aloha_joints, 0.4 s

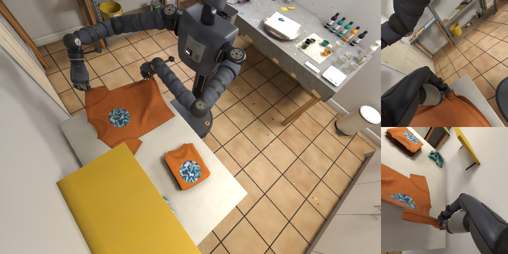R joints 70 45 -53 74 89 -71 -42, 657 -264 249, 16 -2 -99, 49 87 6, 0, tips 16 40 125, 23 51 126, 7 50 126, -12 47 122, -27 49 110. L joints 79 11 -87 112 80 -55 0, 324 -149 197, -1 -4 -100, 17 98 -4, 0, tips 14 -46 124, 22 -54 127, 3 -50 127, -12 -47 122, -28 -49 110. Torso joints 705. Base. Camera 812 458 1040, -42 -21 -89, -65 75 13
[1.383, 0.189, -1.518, 1.946, 1.400, -0.966, 0.008, 0.00, 0.014, -0.046, 0.124, 0.022, -0.054, 0.127, 0.003, -0.050, 0.127, -0.012, -0.047, 0.122, -0.028, -0.049, 0.110, 1.223, 0.790, -0.924, 1.295, 1.560, -1.238, -0.740, 0.00, 0.016, 0.040, 0.125, 0.023, 0.051, 0.126, 0.007, 0.050, 0.126, -0.012, 0.047, 0.122, -0.027, 0.049, 0.110, 0.705, 0.000, 0.000, 0.000]

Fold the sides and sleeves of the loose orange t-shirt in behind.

[1.443, 0.155, -1.449, 1.971, 1.450, -1.011, 0.074, 0.00, 0.021, -0.081, 0.102, 0.019, -0.027, 0.114, 0.005, -0.036, 0.119, -0.012, -0.048, 0.122, -0.028, -0.049, 0.110, 1.317, 0.816, -0.927, 1.347, 1.596, -1.313, -0.748, 0.00, 0.020, 0.080, 0.102, 0.018, 0.026, 0.114, 0.005, 0.038, 0.119, -0.012, 0.047, 0.122, -0.027, 0.049, 0.110, 0.704, 0.000, 0.000, 0.000]
